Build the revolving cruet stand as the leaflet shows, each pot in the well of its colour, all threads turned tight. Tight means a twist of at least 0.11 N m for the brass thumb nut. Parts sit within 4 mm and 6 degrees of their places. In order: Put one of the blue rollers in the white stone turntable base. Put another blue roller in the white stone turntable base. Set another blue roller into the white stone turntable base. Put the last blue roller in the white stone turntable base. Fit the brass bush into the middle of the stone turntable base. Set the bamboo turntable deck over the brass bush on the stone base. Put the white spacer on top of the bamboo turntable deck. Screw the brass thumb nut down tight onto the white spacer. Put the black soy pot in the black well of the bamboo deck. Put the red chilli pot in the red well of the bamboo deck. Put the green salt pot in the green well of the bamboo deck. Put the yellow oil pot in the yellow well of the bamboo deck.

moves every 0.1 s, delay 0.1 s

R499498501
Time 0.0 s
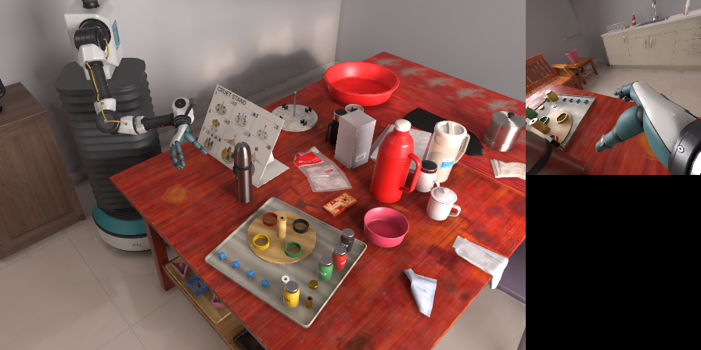C539 R437732555558561447439490421096t515488623i521606624m504606625r487607622l472604602e348725606

Rm500498500
Ri498500500m500481499r500489501l500498501
R500498501i496500500m500456485r500458494l502476507
Ri495500500m502445462r502437467l506446496
Rm502459456r503450448l507439468
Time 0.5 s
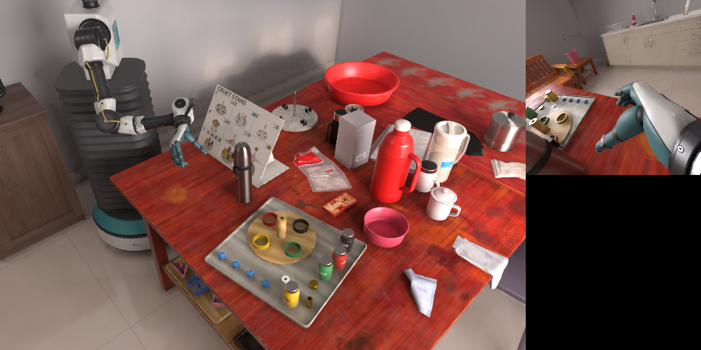C539 R437732555558561447439490421086t515488623i518605624m504572617r487576620l473589608e348725606

Ri498500500m502483469l505462455
Rl501489465
Rm500499494l500500486
Rt500501500i500499500m500500496r500501495l500501494
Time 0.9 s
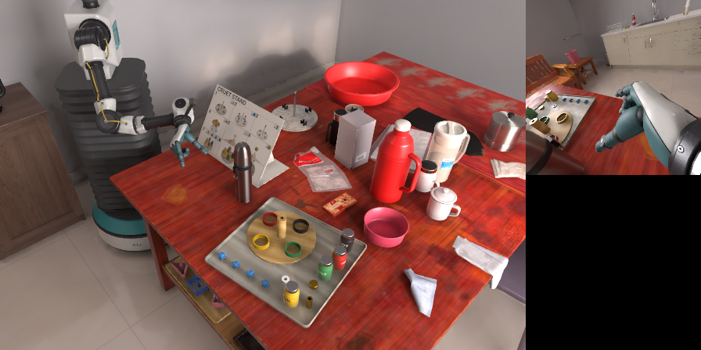C539 R437732555558561447439490421072t515488623i515605624m506544578r490540571l478538564e348725606

R502494503500497500500t500512501i500489501
R506487507501493501500t500514501i500488501
R511479511503487502500t500515501i500485501r500500499
R515473515504483503500t500513500i500486500
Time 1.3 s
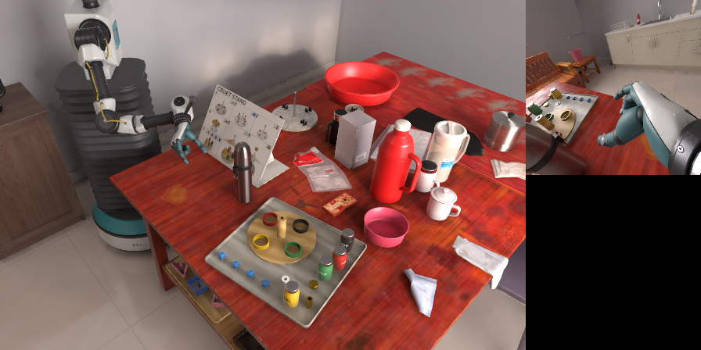C539 R439729556561562451444490418054t515500624i516594625m506544575r490541566l478539560e347724605

R518470516504481503500t500513500i500487500
R520468518504480503500t500513500i500489500
R519469517503481504500t501515499i501486499m500500498r500500499l500500498
R518470516503481504500t500502500i500496500m500500499r500499500l500500499
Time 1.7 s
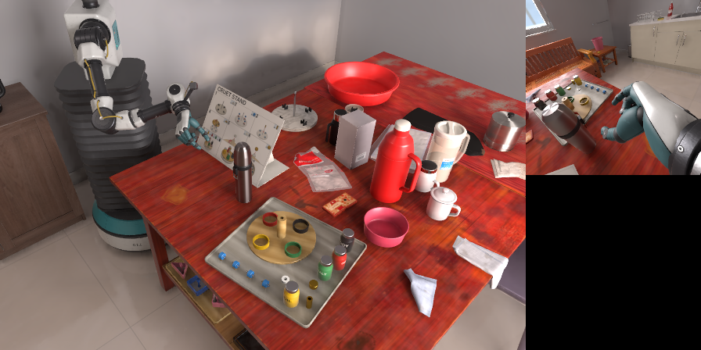C539 R447718563568567471467493406030t515516624i516577625m506544575r490540566l478539560e347719598

R515475513503484503500t500501500i500497500
R511481510502488502500t499498500i499503500m500500501
R506488507501494501500i499502500
Rr500501500
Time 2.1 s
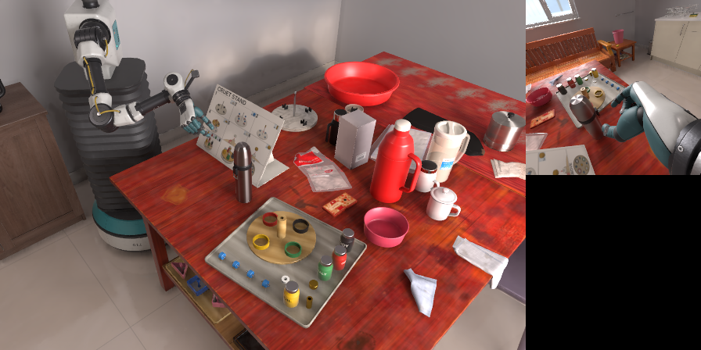C539 R452710568569571487486495401025t515519624i516574625m506544574r490540566l478539559e349712592

R500497502500499500500
hold
hold
B500499502
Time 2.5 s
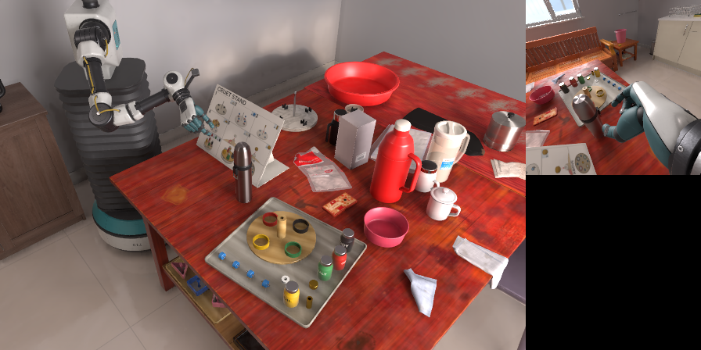C539 R453709569569571488488495401026t515519624i515575625m506544574r490540566l478539559e349711592

B497494511
B494485527
B490476543
B489470552
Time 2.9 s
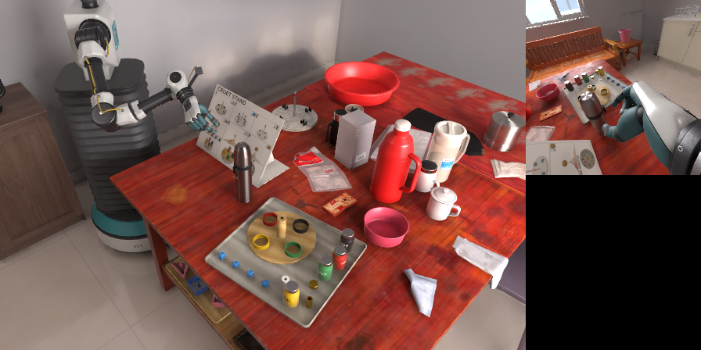C539 R458709572570571491493495400026t515519624i515575625m506544574r490540566l478539559e352710590

B488470552
B490474545
B494483529
B497493513
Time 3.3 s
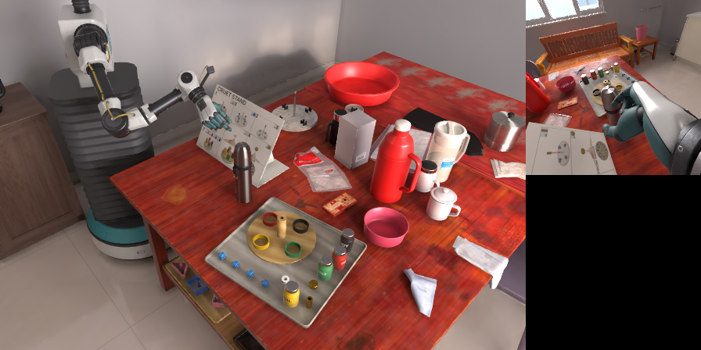C539 R471710578570571501507496400026t515519624i515575625m506544574r490540566l478539559e364710583

B497499503
R500498505 B492498502
B485495505
B478492507
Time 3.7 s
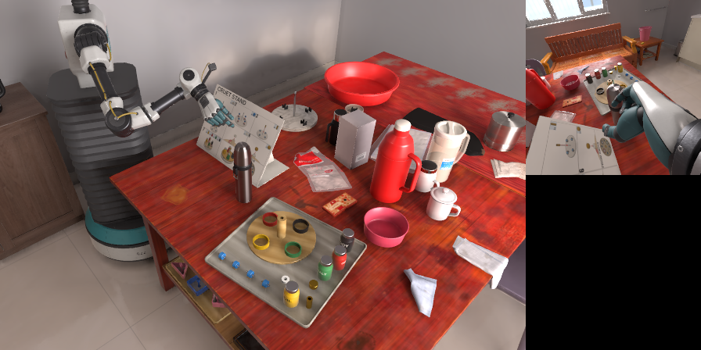C539 R471709582570571502508495400026t515519624i515575625m506544574r490540566l478539559e366711583

B473489509
B468486511
B464485514
B460484515
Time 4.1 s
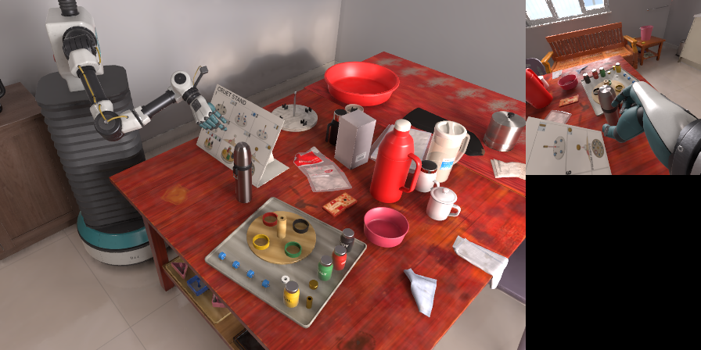C539 R464710576570571504511495401026t515519624i515575625m506544574r490540566l478539559e359710576

B456482516
B454481517
B450480519
B449479519
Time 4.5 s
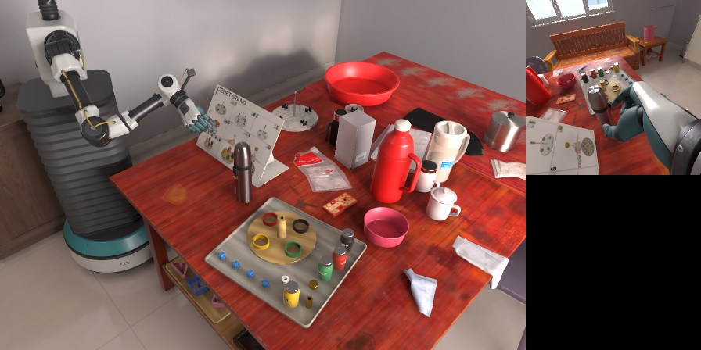C539 R454710572570571508516495401026t515519624i515575625m506544574r490540566l478539559e349711566

B447478519
B447478519
B447478520
B449479519
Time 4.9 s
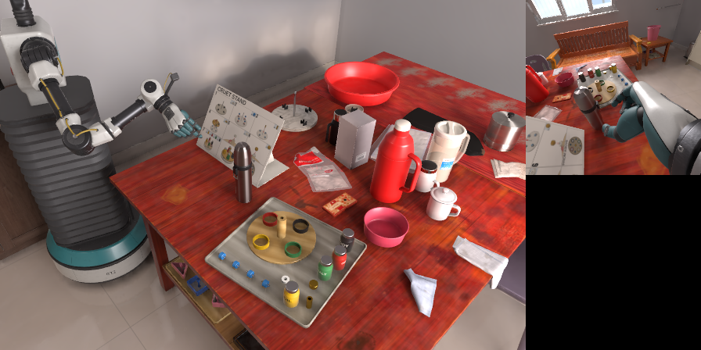C539 R441710564569571512521495402026t515519624i515575625m506544574r490540566l478539559e337711554

B449479519
B452481517
B455482517
B458483516
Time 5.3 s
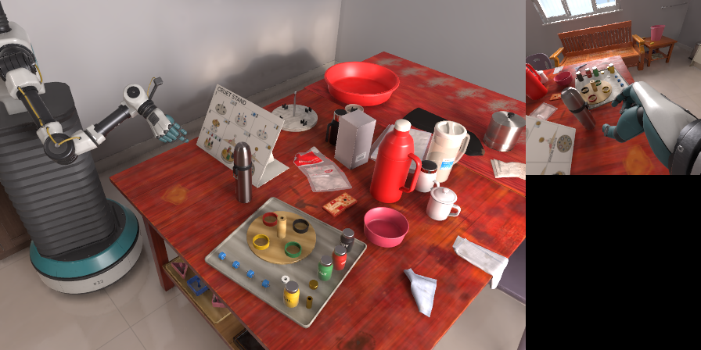C539 R430709557569571515526495404026t515519624i515575625m506544574r490540566l478539559e327711541

B462484514
B467486512
B472489510
B476491509
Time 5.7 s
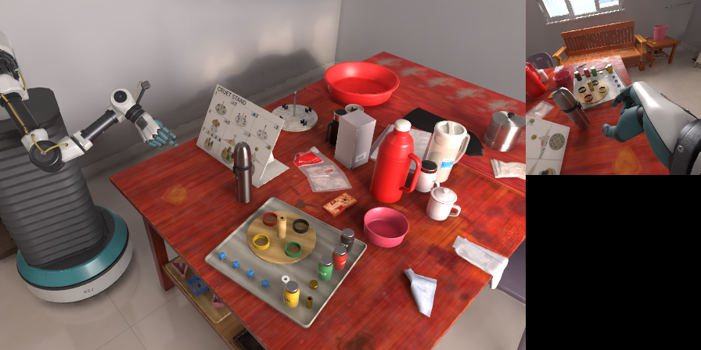C539 R421709550568571518530495405026t515519624i515575625m506544574r490540566l478539559e318711529

B481493507
B487495505
hold
B498498500
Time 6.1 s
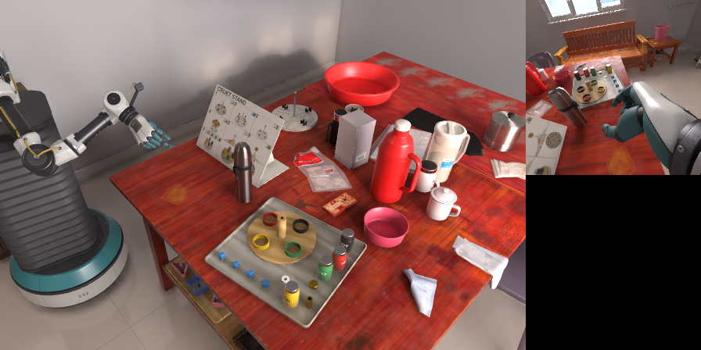C539 R418709548568571519532495405026t515519624i515575625m506544574r490540566l478539559e316711525

B499496500
B498491500
B497486500
B496482500
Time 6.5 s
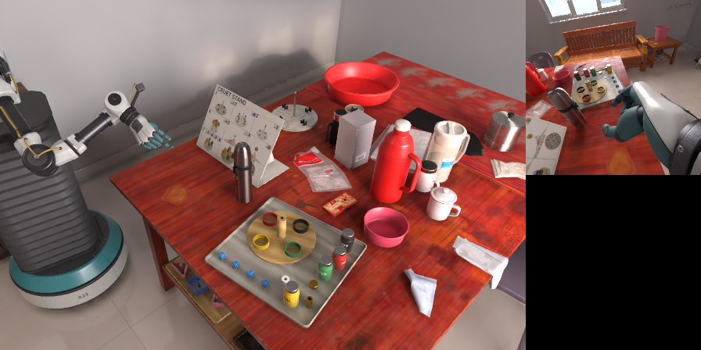C539 R419709547568571519532495405026t515519624i515575625m506544574r490540566l478539559e316711523

B495478501
B494474501
B493470501
B492466500
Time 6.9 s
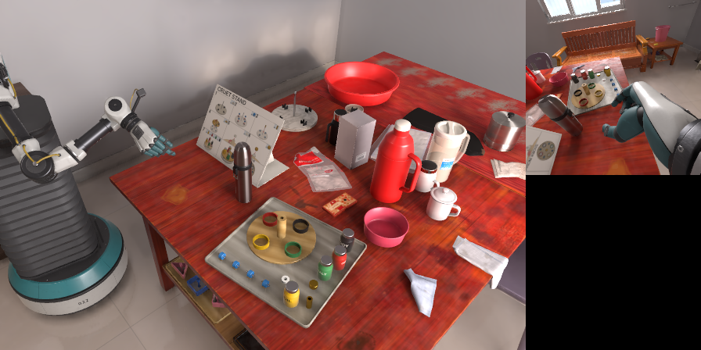C539 R423710537568571519532495405026t515519624i515575625m506544574r490540566l478539559e319711515

B492463500
B491460500
B490458501
B490456501
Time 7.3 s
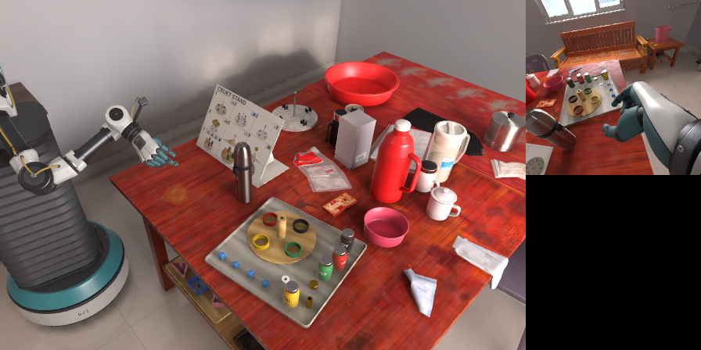C539 R428710522568571519532495405026t515519624i515575625m506544574r490540566l478539559e324711500

B490454500
B489453500
B489451501
B489452501
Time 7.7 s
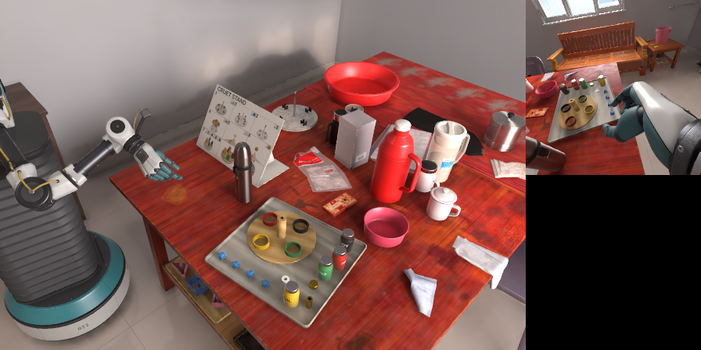C539 R434710504568571519532495405026t515519624i515575625m506544574r490540566l478539559e330711482

B489452500
B489453500
B489453501
B490455501
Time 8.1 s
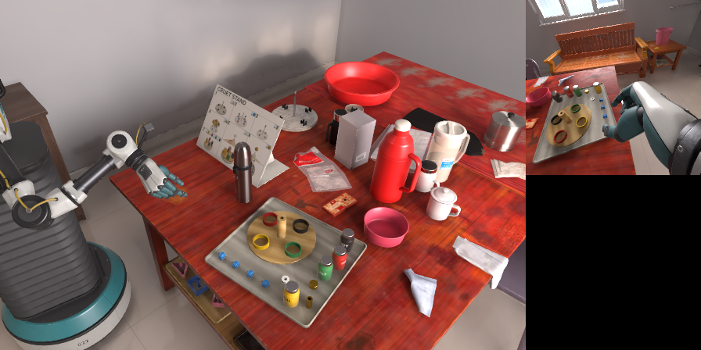C539 R440709485568571520532495406026t515519624i515575625m506544574r490540566l478539559e336711463

B490456500
B491459500
B491462501
B492465501
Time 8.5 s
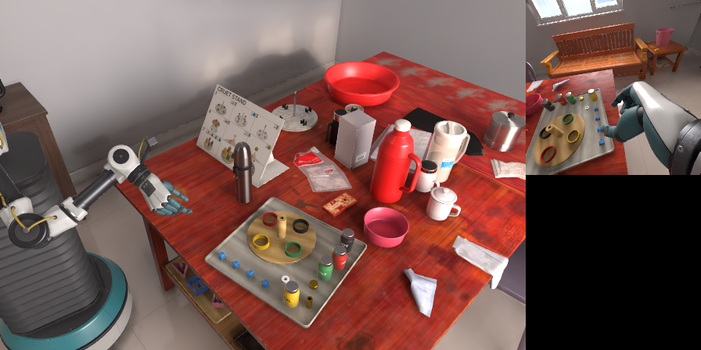C539 R446710467568571520533495406026t515519624i515575625m506544574r490540566l478539559e342711445

B493468500
B493471500
B494475500
B495479500
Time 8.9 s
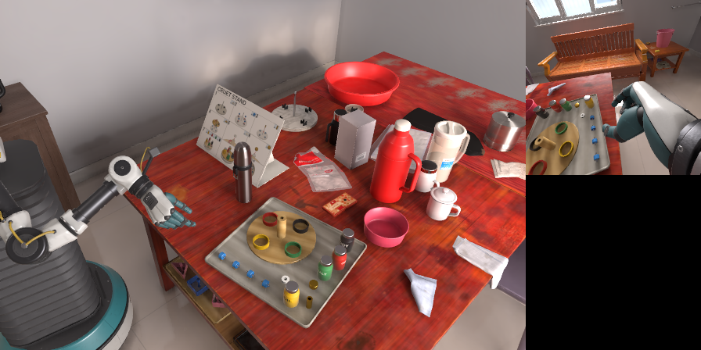C539 R450710455567571520533495406026t515519624i515575625m506544574r490540566l478539559e347711432

B497484500
B498488501
B498493500
hold
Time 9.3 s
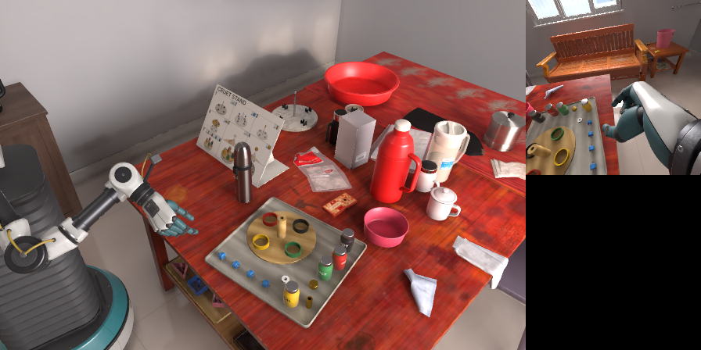C539 R453709449568571520533495406026t515519624i515575625m506544574r490540566l478539559e349711425

hold
hold
hold
hold
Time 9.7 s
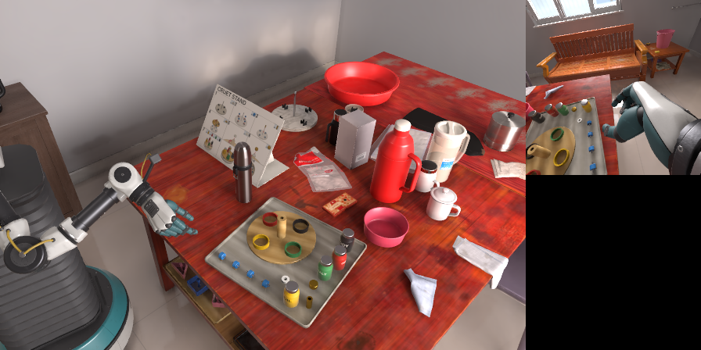C539 R452709449568571520533495406026t515519624i515575625m506544574r490540566l478539559e349711424

hold
hold
hold
R499500502
R501509505500497500500
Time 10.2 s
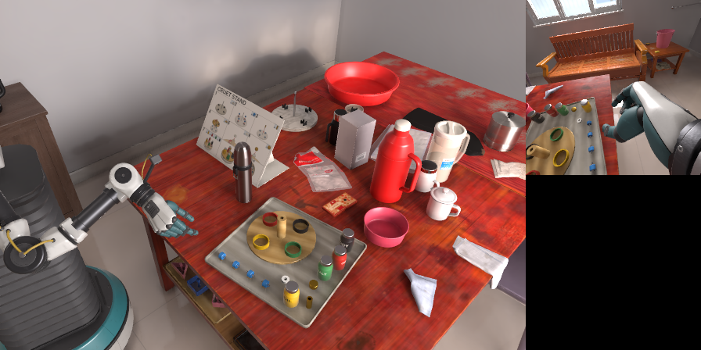C539 R452710449568571520533495406026t515519624i515575625m506544574r490540566l478539559e349711424

R503521508500493501500
R506534512500489502500
R507542515500487502500
R508546517500486502500
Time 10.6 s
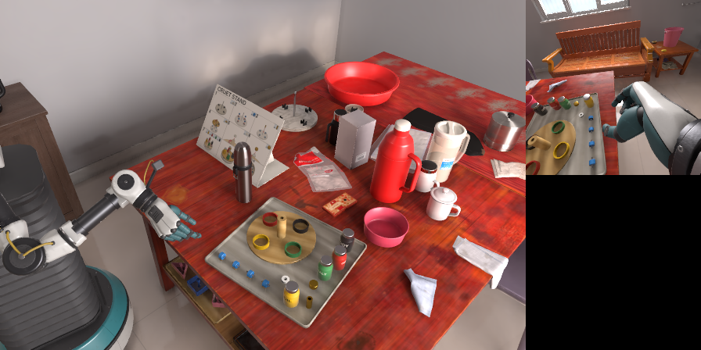C539 R454717451565572525540496409026t515519624i515575625m506544574r490540566l478539559e347714425

R508548518500485502500
R508548518500485502500
R508548518500485502500
R508548518500485502500
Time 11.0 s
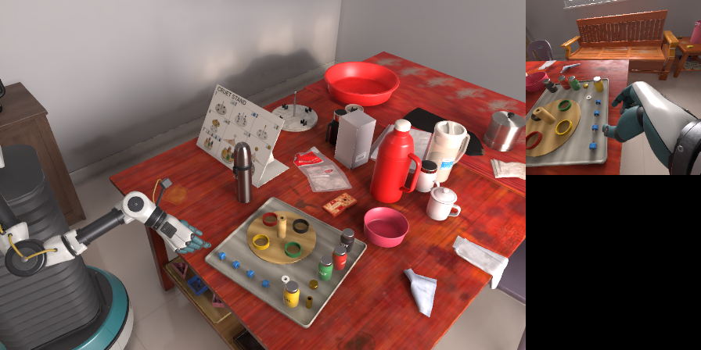C539 R457737459556574537558497418026t515519624i515575625m506544574r490540566l478539559e343721431

R508547517500485502500
R508545516500486502500
R507541515500487502500
R505531513499490501500
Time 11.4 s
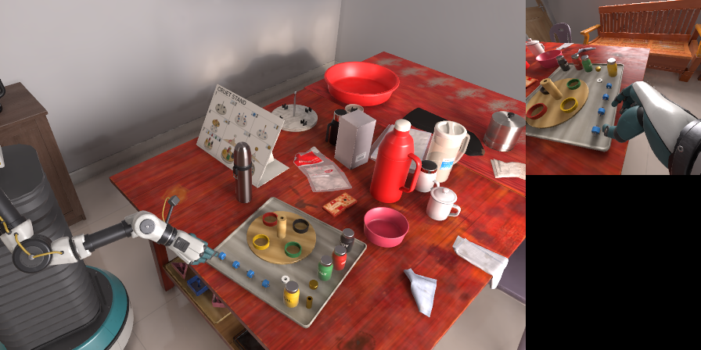C539 R460756466545576547573499432026t515519624i515575625m506544574r490540566l478539559e342726439

R503520509499493501500
R501509505
R500502501
R499499500
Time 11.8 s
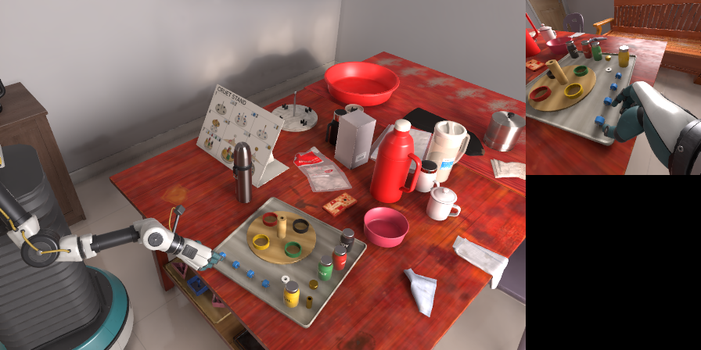C539 R462766470538577551580500440026t515519624i515575625m506544574r490540566l478539559e343728445

hold
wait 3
R498496501
hold
hold
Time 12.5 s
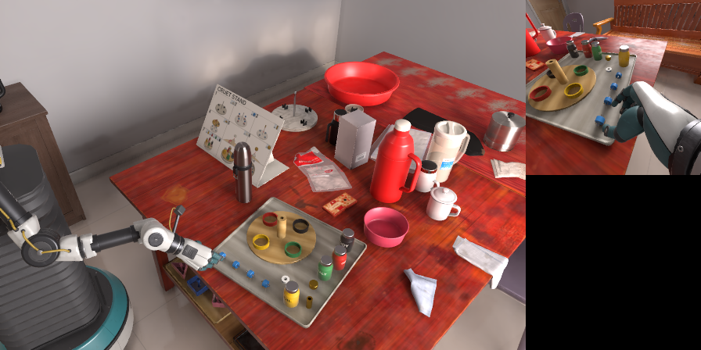C539 R462766470539577551580500440026t515519624i515575625m506544574r490540566l478539559e343728445

hold
R502506504
R505513508
R507518512
R507516513
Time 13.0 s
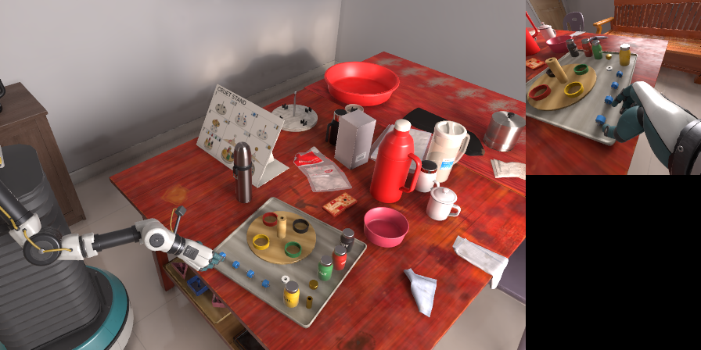C539 R463769471538577551580500440026t515519624i515575625m506544574r490540566l478539559e344728448

R506514511
R505510508
R502505505
R500500502
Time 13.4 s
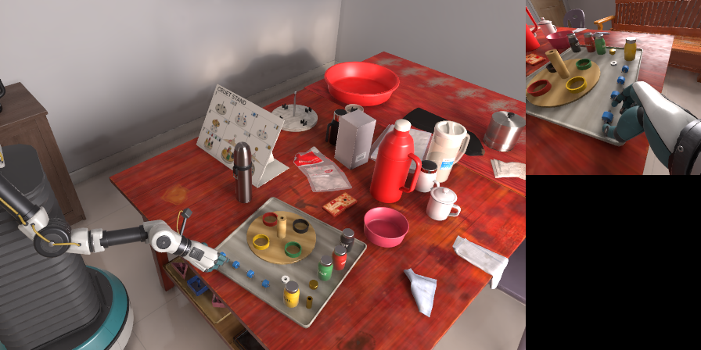C539 R466776475538577551580500440026t515519624i515575625m506544574r490540566l478539559e347729456

hold
hold
R499500502
R499501504501499499500
hold
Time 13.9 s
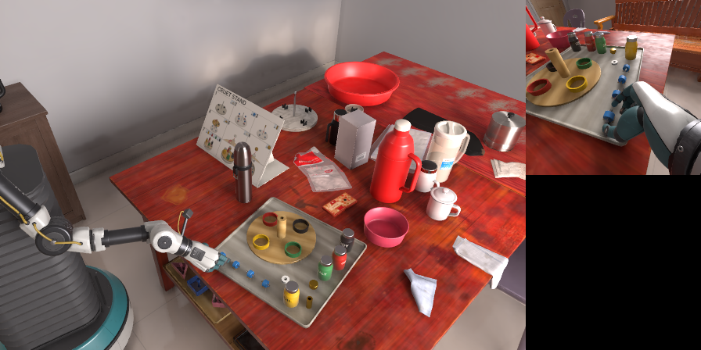C539 R466776476539577551580500440026t515519624i515575625m506544574r490540566l478539559e348729457

R499499502
hold
hold
hold
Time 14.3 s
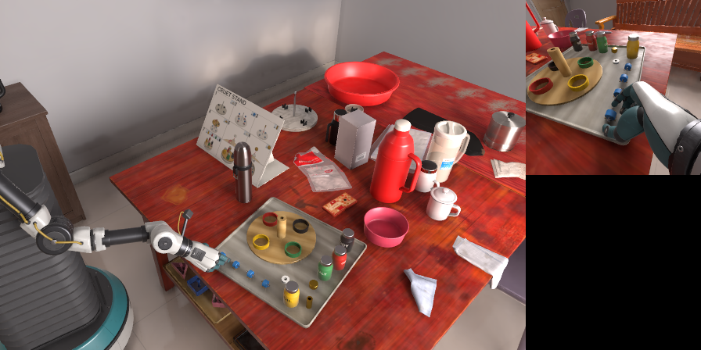C539 R466777477539576552580500440026t515519624i515575625m506544574r490540566l478539559e348729457

Rt500505500i500496500
hold
Ri500496500
Rt500503500i500496500
Rt500503500i500496500
Rt500503500i500496500
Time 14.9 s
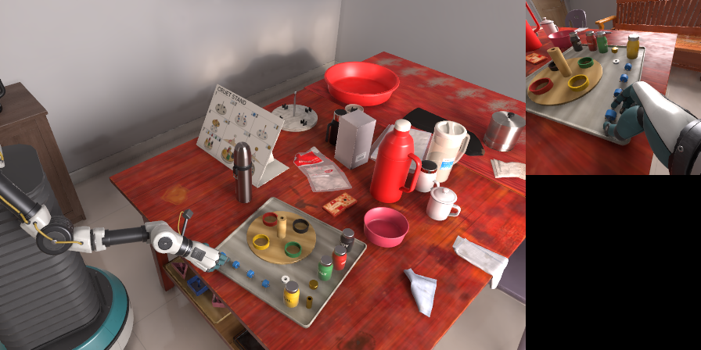C539 R466777477539576552580500440019t515524624i515571625m506544574r490540566l478539559e348729457

Rt500499500i499500500
Rt500503499i500496499m500500499r500500499
Rt501506499i501493499m500500497r500500497l501501498
R499496500
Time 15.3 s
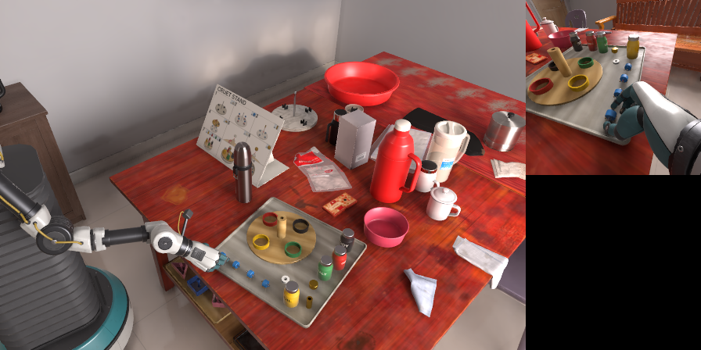C539 R466777477539576552580500440017t515524624i515569625m506544574r490540566l478539559e348729457

R498489500t501507499i501494499m500500497r500500497l501501497
R498479501t500507499i500493499m500500497r500500497
R497467506500502500500m500500497l500500498
R496458513500504500500m500500497r500500497l500500498
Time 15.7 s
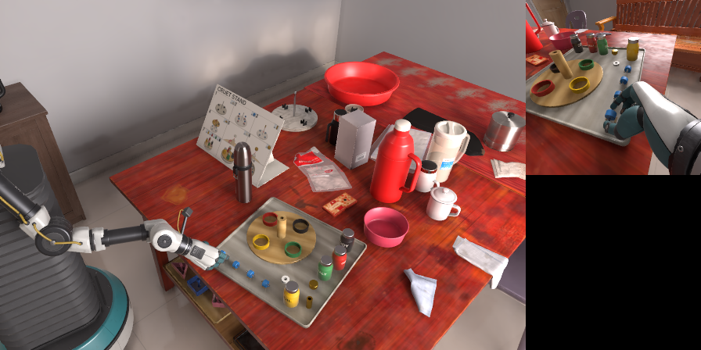C539 R466774477539576552580500440016t515525624i515568626m506544570r490540562l479540556e347729456

R494451521500507500500
R492449526500508500500i501493498m500500497r500501497l500501498
R492448529500508500500
R492448529500508500500
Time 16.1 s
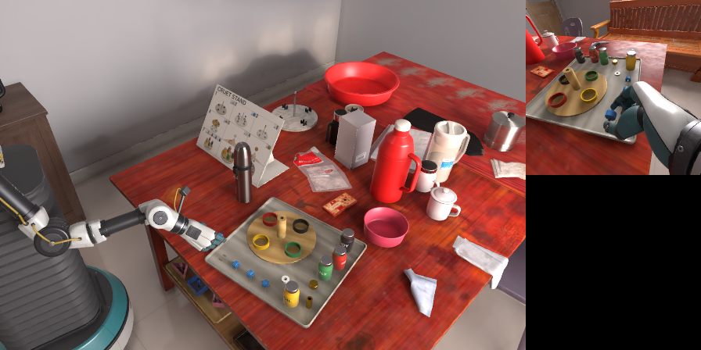C539 R465757484543576549575500434016t515525624i515568626m506544567r490541559l479540554e347730457

R492448528499508501500m500501499r499501499l500500499
R492448528499508501500
R492447529500508500500
R492448529500509500500
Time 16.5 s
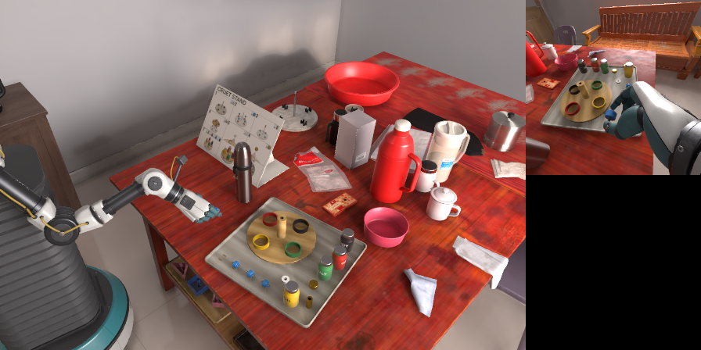C539 R462737494547577543567500426016t515525624i515568625m506545565r490542558l478541552e350729469

R492449528500509500500
R492448528500508500500
R492451527500508500500
R493454525500507500500
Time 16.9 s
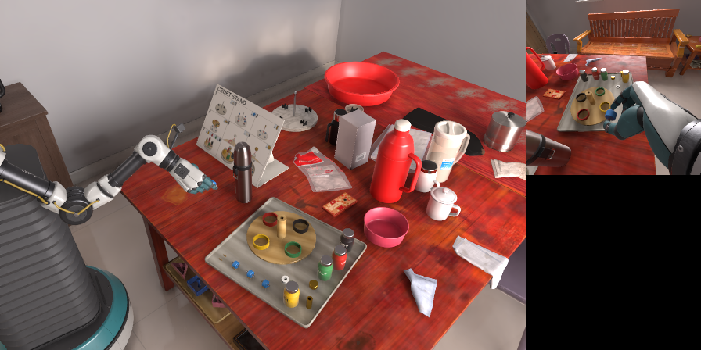C539 R459717505552577537558500418016t515525624i515568625m506545565r490542558l478541552e355724486

R494463520500506500500
R495473514500504500500
R497487507
hold
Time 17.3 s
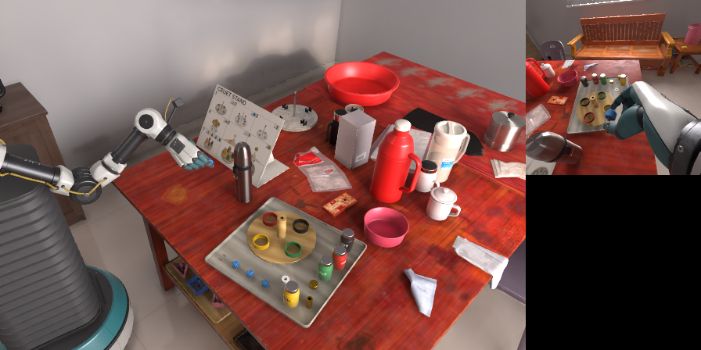C539 R457702513555577533551500414016t515525624i515568625m506545565r490542558l478541552e358716499

R499498500
hold
hold
B500502500
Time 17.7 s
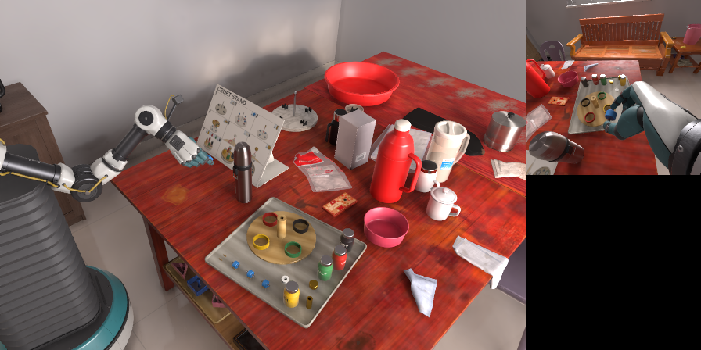C539 R457701514555577533550501414016t515525624i515568625m506545565r490542558l478541552e358715500

B501508500
B503518500
B505528500
B506537500
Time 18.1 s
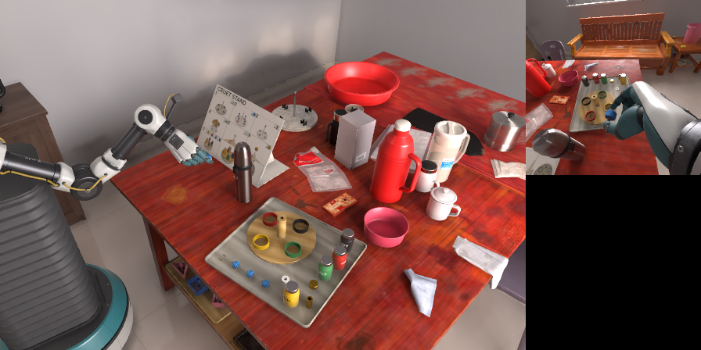C539 R455701519555577533551501414016t515525624i515568625m506545565r490542558l478541552e356715507

B508544500
B509552500
B510558500
B511564500
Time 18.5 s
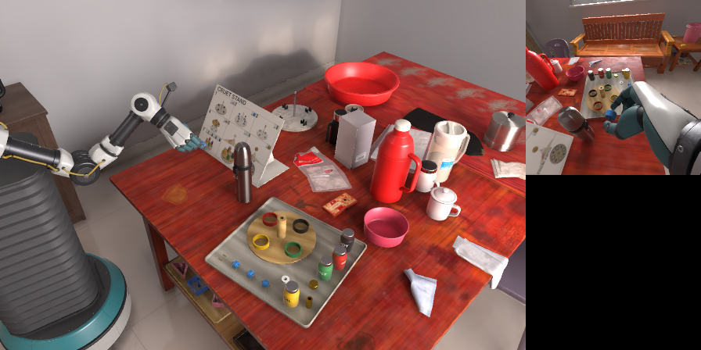C539 R449701536555577533551501414016t515525624i515568625m506545565r490542558l478541552e350715520

B511567500
B512571500
B512571500
B513572500
